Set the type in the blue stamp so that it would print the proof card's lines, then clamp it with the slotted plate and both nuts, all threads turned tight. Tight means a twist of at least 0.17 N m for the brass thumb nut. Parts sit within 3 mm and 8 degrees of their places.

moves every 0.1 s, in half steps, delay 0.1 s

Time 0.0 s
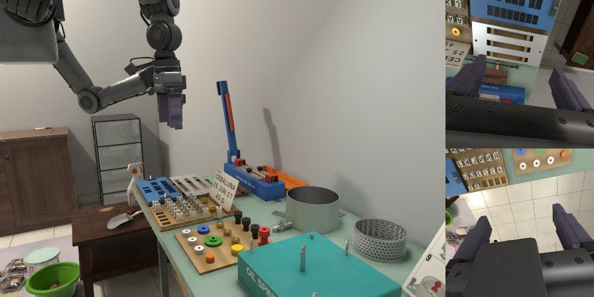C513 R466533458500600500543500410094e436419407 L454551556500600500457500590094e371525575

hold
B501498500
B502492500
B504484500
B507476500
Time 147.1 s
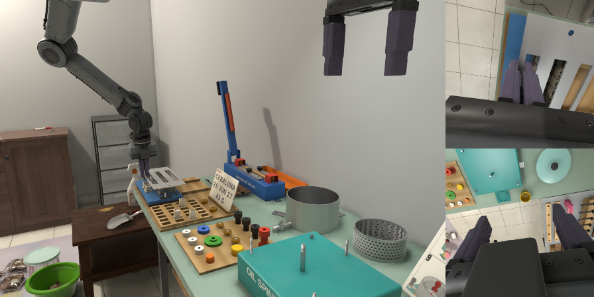C513 R550503363500600500543500410094e519388312 L422597547496599514590498543008e368479524

L487508495
hold
L500502500
hold
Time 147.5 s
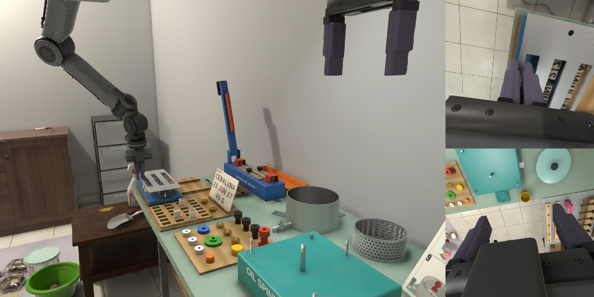C513 R550503363500600500543500410094e519388312 L420599546496599514590498543008e366478523

hold
hold
L502502500502498498500
L502504500
L500508498
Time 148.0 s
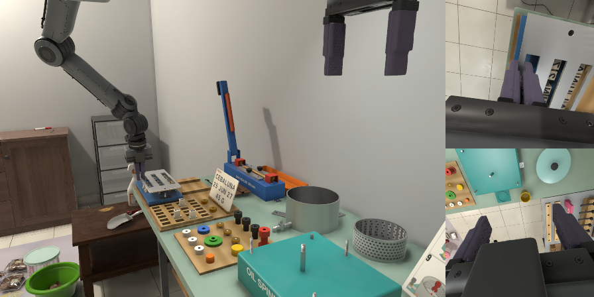C513 R550503363500600500543500410094e519388312 L420600546496599514590497544008e366478523

L500508500
L500508500
L500510502
L500510502
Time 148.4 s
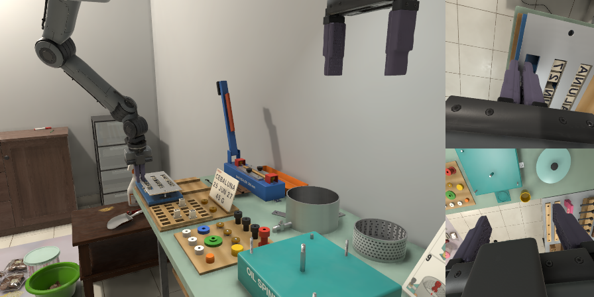C513 R550503363500600500543500410094e519388312 L420602546496599515590497544008e367480522

L502510500
L500510498
L500510500
L500508500
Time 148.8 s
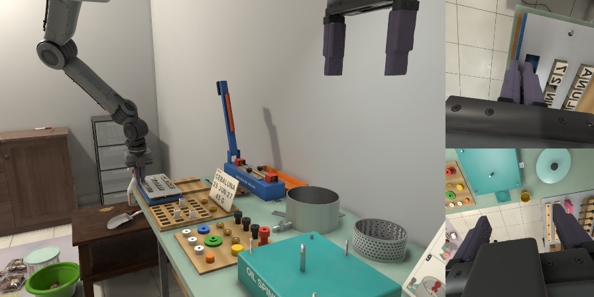C513 R550503363500600500543500410094e519388312 L420604546496599515590497544008e368481522

L500506500
L502504500
L500502500498500500500
hold
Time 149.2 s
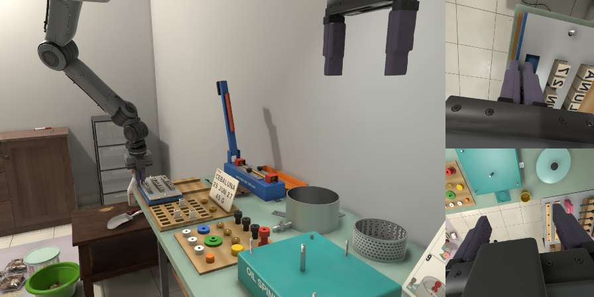C513 R550503363500600500543500410094e519388312 L420606546496599514590497544008e369482521

L500500500498500500500
hold
hold
L500502500498500500510
L500502500498500500508
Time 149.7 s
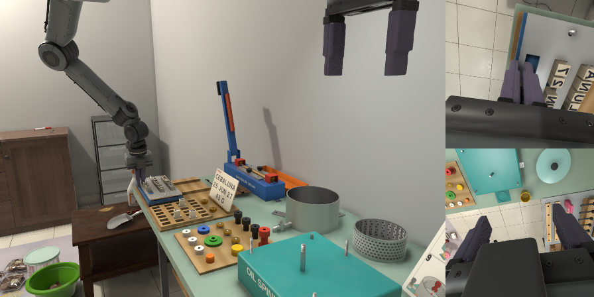C513 R550503363500600500543500410094e519388312 L420606546496599514590497544008e369482521

hold
hold
hold
hold
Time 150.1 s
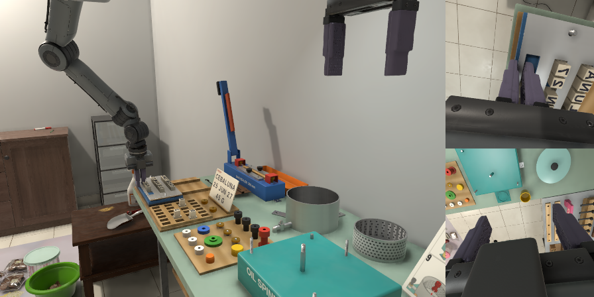C513 R550503363500600500543500410094e519388312 L420606546496599514590498543016e369482521

hold
hold
L500490500
L500480500
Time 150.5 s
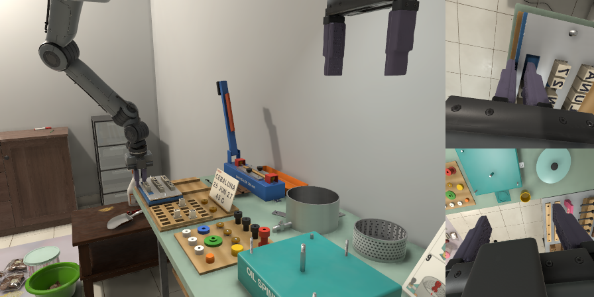C513 R550503363500600500543500410094e519388312 L420606546496599513590498544016e370482521

L498472500
L502468500500498500524
L515476493500490500500
L532484485500478498500
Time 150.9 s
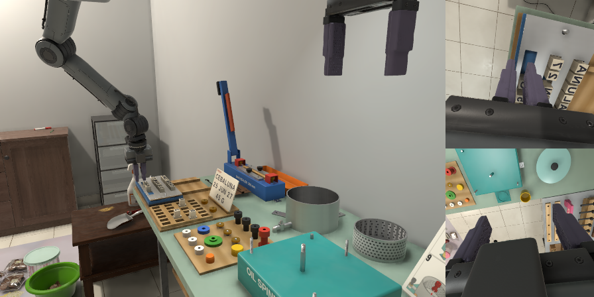C513 R549503363500600500543500410094e519388312 L421599546495599513588498547016e367479522

L560490467497460496500
L583494456497442495500
L596498451497434495500e550568428
L596500451497432495500e558566424
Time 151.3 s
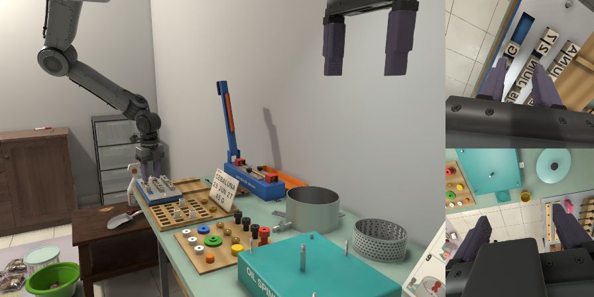C513 R550503363500600500543500410094e519388312 L435598538495599510568496573040e371486516

L594500452497434495500e563556429
L594500452497434495500
L596500451499434494500
L596500451499434494500
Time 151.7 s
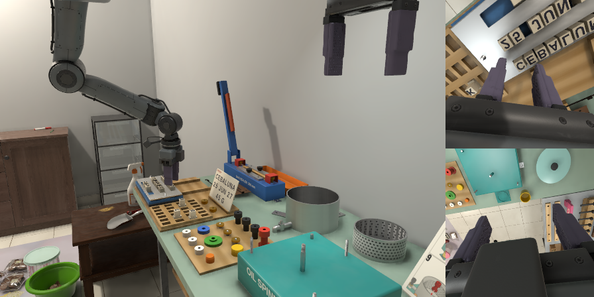C513 R550503363500600500543500410094e519388312 L458598526496600504517497599040e388501496

L594500452496434493500
L592500454496434493500
L583508458497442495500
L569516467499454496500
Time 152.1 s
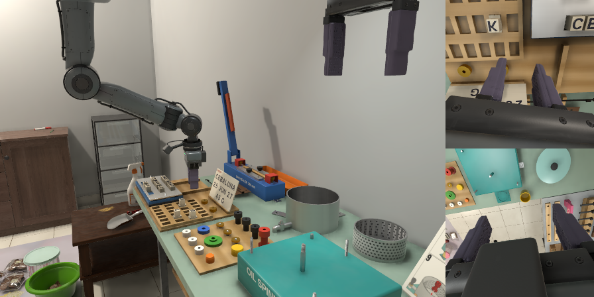C513 R550503363500600500543500410094e519388312 L477598517499600500473499596040e399504489

L539528482500474498500
L515536493
L502532500
L500522500
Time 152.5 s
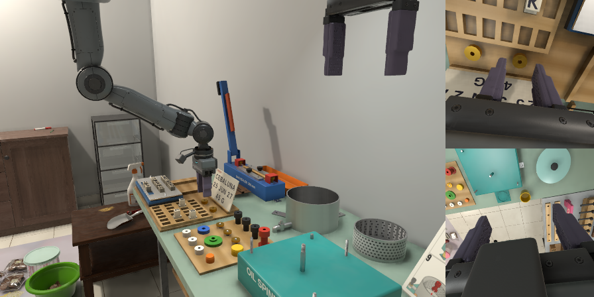C513 R550503363500600500543500410094e519388312 L484605513500600500457500590040e409505487

L500510500
hold
hold
L498512500
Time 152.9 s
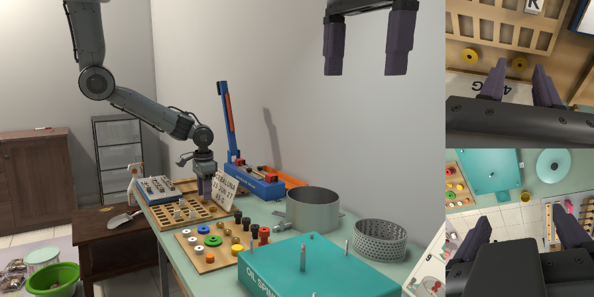C513 R550503363500600500543500410094e519388312 L484607513500600500458500591040e411505488

L498524498
L500522498
L500516500500498500476
hold
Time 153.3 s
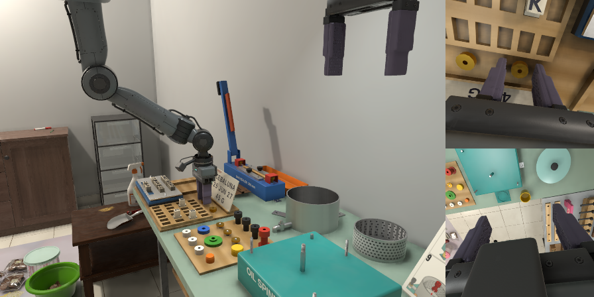C513 R550503363500600500543500410094e519388312 L484611513500600500458500591040e412505489

hold
hold
hold
hold
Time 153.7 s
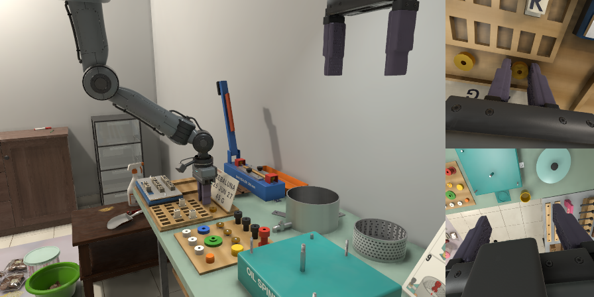C513 R550503363500600500543500410094e519388312 L484611513500600500457500590024e413505489

hold
Le498496521
Le496494540
L500500502e498492547
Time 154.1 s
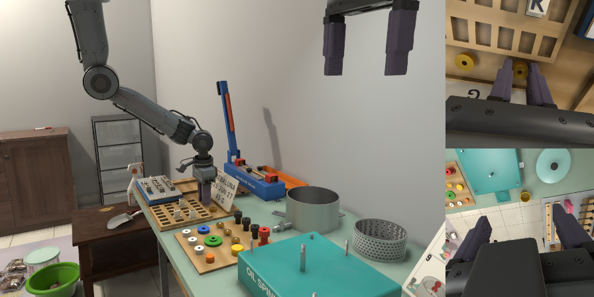C513 R550503363500600500543500410094e519388312 L484611513500600500457500590024e413505490

Le502492549
Le506490548
Le508486547
Le512484547
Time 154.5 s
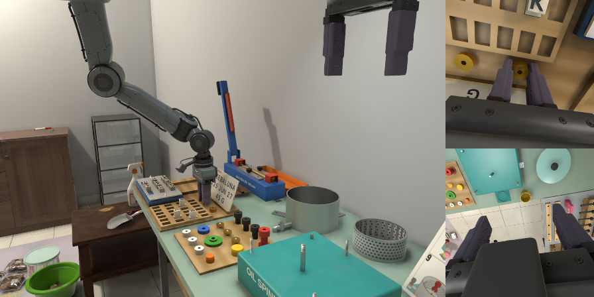C513 R550503363500600500543500410094e519388312 L484611513500600500457500590024e413503501

L500490500500502500500
L500474500e487496515
L500458498e477498509
L500448502e472498504
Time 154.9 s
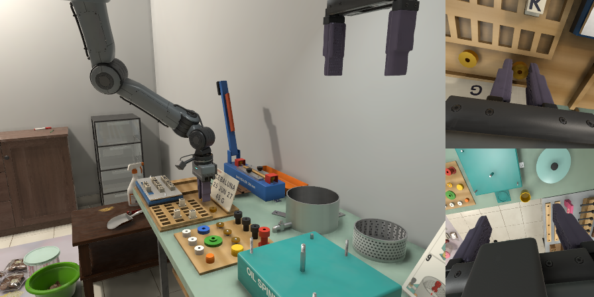C513 R550503363500600500543500410094e519388312 L484607513500600500458500591024e413501508

L494452501500490500500
L489464498500476500500
L477478499500454500500
L465488501500430500500
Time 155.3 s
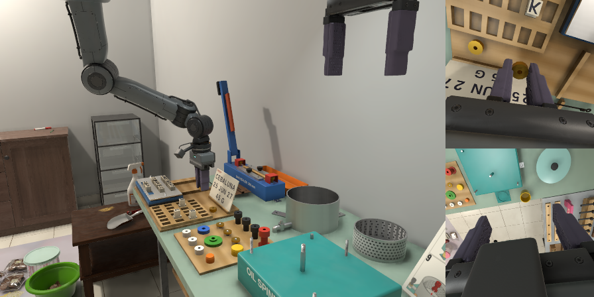C513 R550503363500600500543500410094e519388312 L482598513500600500446500584024e407501506

L456496503500416500500
L455498501500414500500
L458500503500414500500
L460500502500414500500e468500445
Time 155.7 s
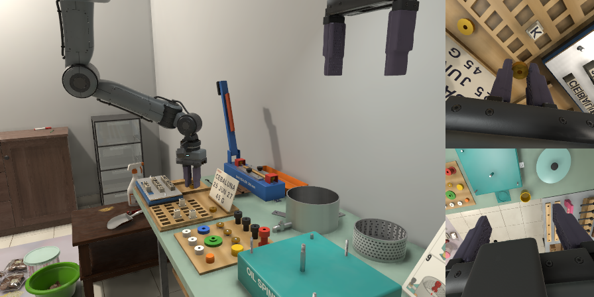C513 R550503363500600500543500410094e519388312 L472597514500600500404500528024e395503491

L458500503500414500500e470498445
L458500503500414500500e473498442
L457500501500414500500
L460500502502414500500
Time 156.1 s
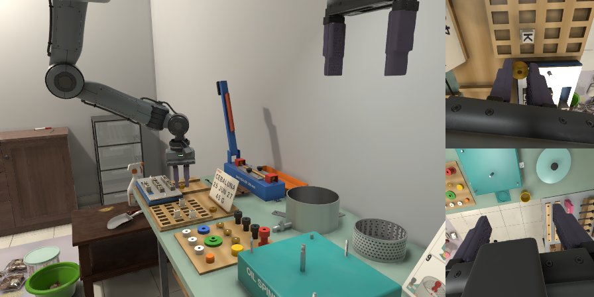C513 R550503363500600500543500410094e519388312 L463597514500600499405500470024e390503481

L458500503502414500500
L458500503500414500500
L462504502500422502500
L467510501500434502500e509494463
